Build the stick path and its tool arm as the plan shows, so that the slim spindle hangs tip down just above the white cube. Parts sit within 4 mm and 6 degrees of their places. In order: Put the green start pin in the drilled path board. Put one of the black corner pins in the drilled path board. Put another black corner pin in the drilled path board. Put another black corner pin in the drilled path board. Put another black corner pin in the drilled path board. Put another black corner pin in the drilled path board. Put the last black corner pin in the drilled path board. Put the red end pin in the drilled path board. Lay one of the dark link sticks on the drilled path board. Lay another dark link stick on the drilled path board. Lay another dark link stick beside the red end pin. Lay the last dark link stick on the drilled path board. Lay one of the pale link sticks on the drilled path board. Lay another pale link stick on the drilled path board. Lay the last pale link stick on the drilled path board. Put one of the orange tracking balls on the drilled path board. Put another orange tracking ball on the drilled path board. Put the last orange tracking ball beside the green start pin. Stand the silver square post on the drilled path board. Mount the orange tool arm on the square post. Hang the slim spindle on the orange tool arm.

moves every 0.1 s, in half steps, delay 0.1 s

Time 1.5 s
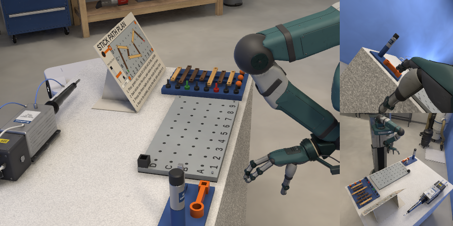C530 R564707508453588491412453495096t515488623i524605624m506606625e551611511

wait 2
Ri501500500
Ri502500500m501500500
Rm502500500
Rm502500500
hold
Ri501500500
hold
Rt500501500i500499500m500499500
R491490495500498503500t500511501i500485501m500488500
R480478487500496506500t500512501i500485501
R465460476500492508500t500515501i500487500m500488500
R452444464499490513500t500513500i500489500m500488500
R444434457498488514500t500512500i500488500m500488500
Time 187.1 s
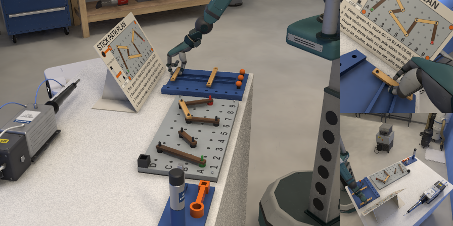C530 R502713716496599484403500525010t515529624i515565626m507544574e590595718

Rt500506500i500494500
hold
Ri501493500
Rt501502500i501496499
Rt501506498i502492497m500500498
Rt501510497i502489496m500500497
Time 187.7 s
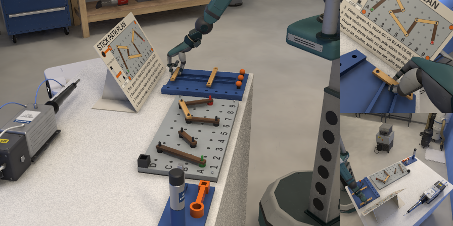C530 R502713715496599484403500525006t515532625i515561627m507544574e590595718

Rt501512496i501489496
Rm500500497
Rm500500497
Rt501510497m500500497
hold
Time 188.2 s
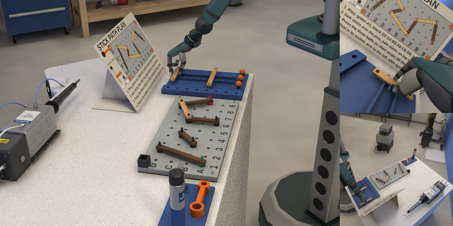C530 R502714715496599484403500525005t515532624i515560625m507544571e590595718

R500498500m500500497
R501480501
R503460497
R509438487500498500500t501511497m500500497
R517428472501494499500
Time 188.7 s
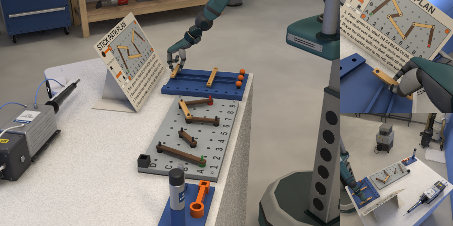C530 R502708715496599484403500525005t515532624i516560625m507544567e592592718

R530438449501490499500
R542462427500488500500m500501498
R549482414500486500500
R553494410499484499500
R553500407499482499500
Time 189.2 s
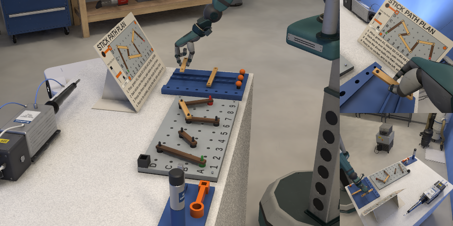C530 R512697699497599484401499515005t515532624i516560625m507545563e600580712

R554502406500482500500
R554500406500480500500
R554500409501480499500
R549498414499482499500
R544500423499484499500
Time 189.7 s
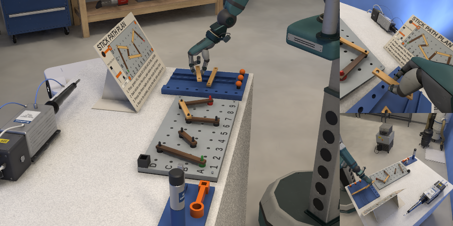C530 R526697676500599484400500497005t515532624i516560625m507545563e605575702

R534500439499488499500
R525500458500492500500
R513498477500496500500
hold
hold
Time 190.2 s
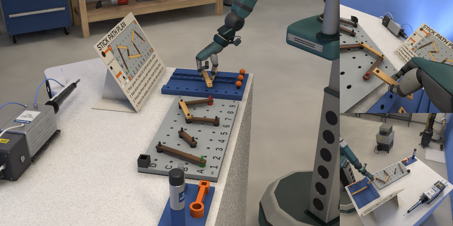C530 R533697665502599484401500489005t515532624i516560625m507545563e609574696

R501500499500500500500
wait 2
R500500500 B500500498
B500500490
B500500479
R500500503 B500500467
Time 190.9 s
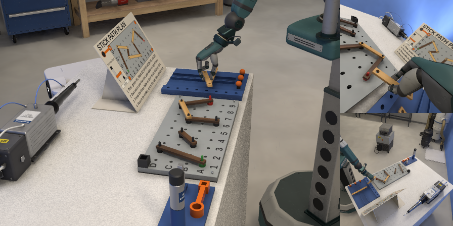C530 R532697666502599484400500490005t515532624i516560625m507545563e609574697

B500500456
B500500446
B500500438
R500500503 B500500431
B500500425
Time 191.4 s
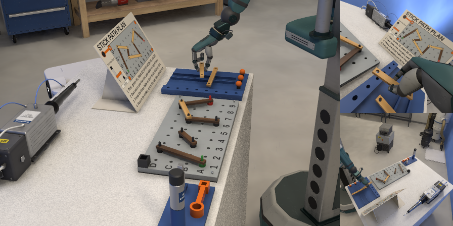C530 R528697690499599484400500507005t515532624i516560625m507545563e608574708

B500500421
B500500418
B500500418
B500500419
B500500422
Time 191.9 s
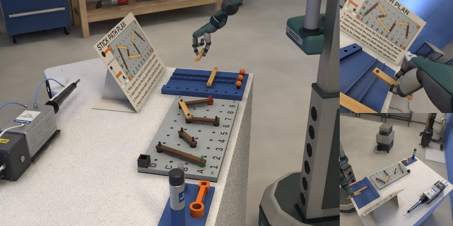C530 R530697728495599485405500532005t515532624i516560625m507545563e613574727

B500500426
B500500432
B500500439
B500500448
B500500458
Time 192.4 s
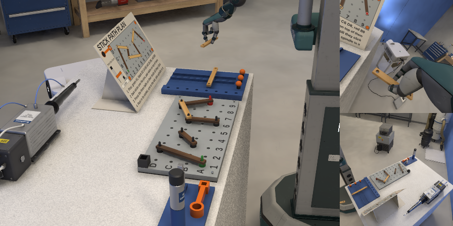C530 R542697766491599486417500556005t515532624i516560625m507545563e621574742

B500500468
R500498497 B500500479
B500500491
R499500499 B498500498
B493500501
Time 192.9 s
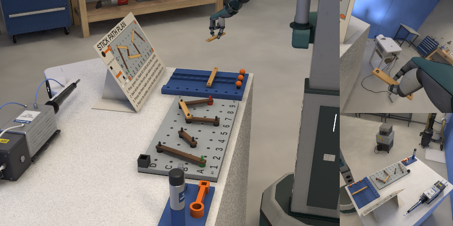C530 R551697782489599488425500566005t515532624i516560625m507545563e625574747

B486500501
B480500501
B475500500
B470500500
B464500500
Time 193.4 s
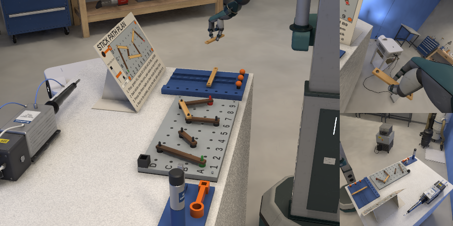C530 R549697775489599488425500566005t515532624i516560625m507545563e623574739

B459500500
B454500500
B449500500
B445500500
B441500500
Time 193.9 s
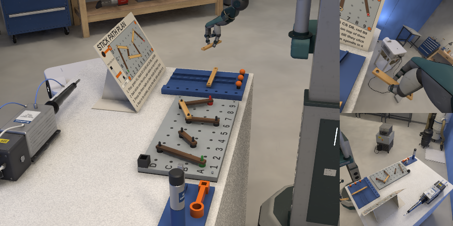C530 R543697755489599488425500566005t515532624i516560625m507545563e617574718

B437500500
B434500500
B431500500
Rt501512496i501491497 B428500500
B426500500
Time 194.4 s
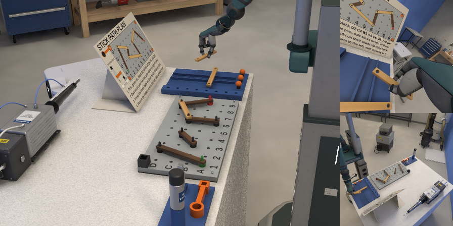C530 R534697720489599488425500566005t515532624i516560625m507545563e609574686

B425500500
B424500500
B423500500
B423500500
B424500501
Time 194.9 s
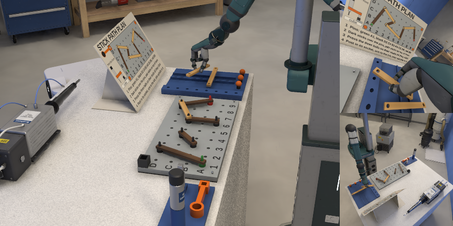C530 R524697682489599488425500566005t515533624i515561626m507545563e599574647

B425500501
B425500500
B427500500
B429500500
B431500500
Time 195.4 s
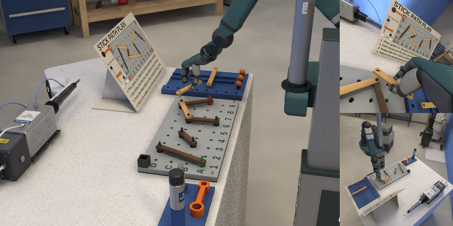C530 R514697643489599488425500566005t515533624i515561626m507545563e589574609

B434500500
Rt501510498i502489497 B438500500
B442500500
B445500500
B450500500
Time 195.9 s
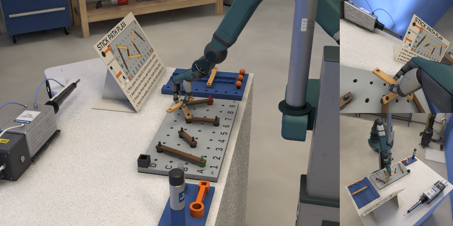C530 R506697614489599488425500566005t515533624i515561626m507545563e580574576

B454500500
B460500500
B465500500
B470500500
B475500500
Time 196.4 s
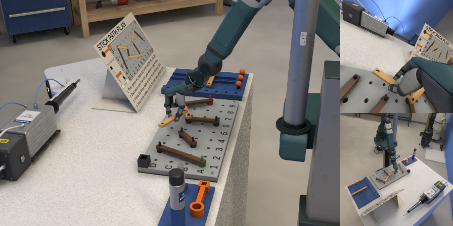C530 R499697588489599488425500566005t515533625i516561626m507545563e574574554

B481500500
B487500500
B493500500
hold
hold
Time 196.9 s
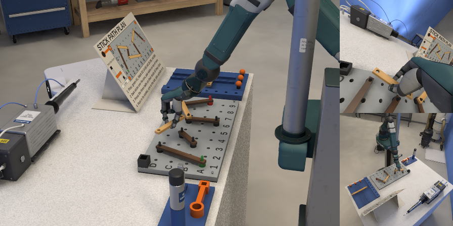C530 R497697580489599488425500566005t515533625i516561626m507545563e572574545

hold
hold
R510506493
R518512487499502501500
R515516489
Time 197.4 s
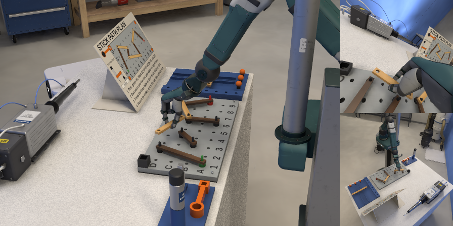C530 R497697579489599488425500566005t515533625i516561626m507545563e572574545

R507518495
R501516499
R500510500
R500506500
R501504499
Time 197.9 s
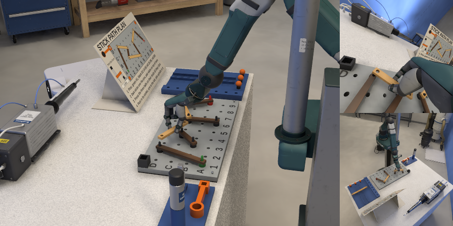C530 R499701578488598487425500567005t515533625i516561626m507545563e570575546

hold
R500502500
hold
hold
R497500500
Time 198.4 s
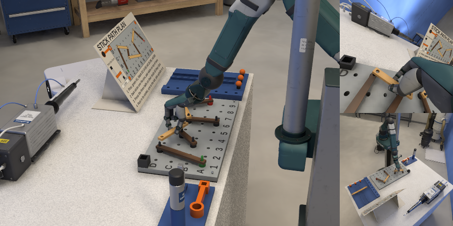C530 R499702578488598487425500567005t515533625i516561626m507545563e570576546

R493500499499500499500
R491502498
R491502498500498500500
R493504499
R497508500
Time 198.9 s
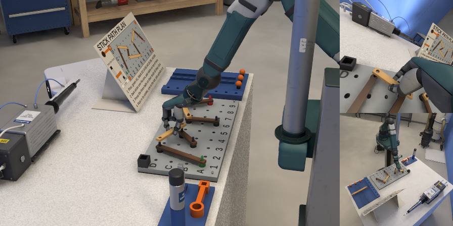C530 R498703577489598487425501566005t515533625i516561626m507545563e569577546

R500510500
R503508500
R503506500
R500506500
R500508500
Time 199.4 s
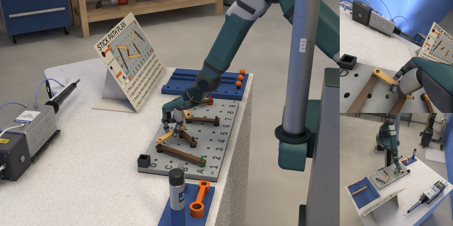C530 R498705577489598487425501566005t515533625i516561626m507545563e568578546

R500508500
hold
R500502500
hold
hold
R503508500
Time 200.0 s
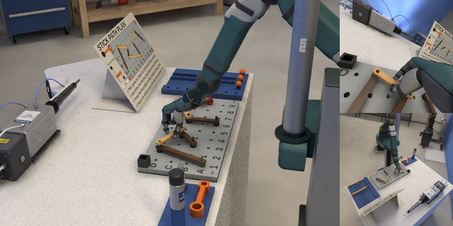C530 R497706577489598487425501566005t515533625i516561626m507545563e567579547

R503514500t501508498i501492498
R500512500t500503499i500497499
Rt500499500i500501500
Rt500497500i500503500
Rt500495500i500505500
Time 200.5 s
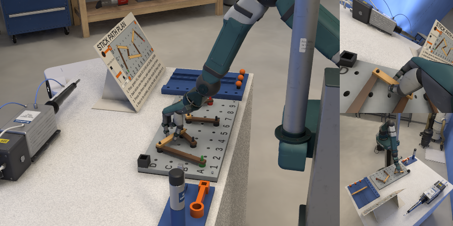C530 R498708577489598487425501566006t515532625i516562626m507545563e566581547

Rt500493500i500506500m500498503
Rt500495500i499504500m500499503
Rt500498500m499499508
Rm499499507
Ri500499500m500500506
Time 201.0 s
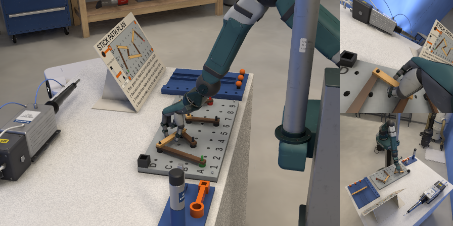C530 R498709577489598487425501566015t515526625i515568626m507544567e566581547

R500496500t500503499i500496499m500500504
R500478500t501507499i501492499m500501501
R500458500t500501500i500498500m500500502
R503452500t500503499i500496499m500500501
R503458500t500498500i500502500
